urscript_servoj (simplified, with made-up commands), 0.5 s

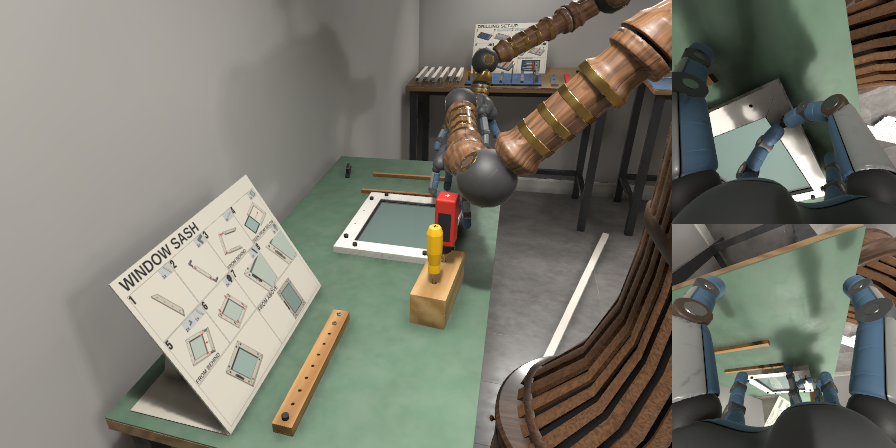R joints 103 81 -121 118 84 -55 -101, 418 -484 79, 12 32 -94, -42 87 25, 195, tips 0 -109 179, 110 0 179, 0 110 179, -110 0 179. L joints 8 43 -87 99 44 -99 100, 447 -169 30, -1 0 -100, -97 -25 1, 7, tips 0 13 162, 121 0 174, 0 -14 162, -121 0 174. Torso joints 468. Base. Camera 442 1147 653, 23 -86 -46, -97 -23 -6
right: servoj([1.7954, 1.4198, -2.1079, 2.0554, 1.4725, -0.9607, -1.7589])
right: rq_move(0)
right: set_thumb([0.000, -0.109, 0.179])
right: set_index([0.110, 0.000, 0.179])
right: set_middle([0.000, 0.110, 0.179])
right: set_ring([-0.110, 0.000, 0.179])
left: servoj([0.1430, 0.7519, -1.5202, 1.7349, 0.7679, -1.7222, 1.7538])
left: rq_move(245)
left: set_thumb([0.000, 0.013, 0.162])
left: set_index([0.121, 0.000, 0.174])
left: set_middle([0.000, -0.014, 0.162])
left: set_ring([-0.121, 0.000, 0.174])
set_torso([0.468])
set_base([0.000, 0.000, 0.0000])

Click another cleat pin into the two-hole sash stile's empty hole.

right: set_middle([0.000, 0.109, 0.179])
right: set_ring([-0.109, 0.000, 0.179])
left: servoj([0.1429, 0.7595, -1.5326, 1.7295, 0.7740, -1.7090, 1.7602])
left: rq_move(255)
left: set_thumb([0.000, 0.010, 0.160])
left: set_middle([0.001, -0.011, 0.161])
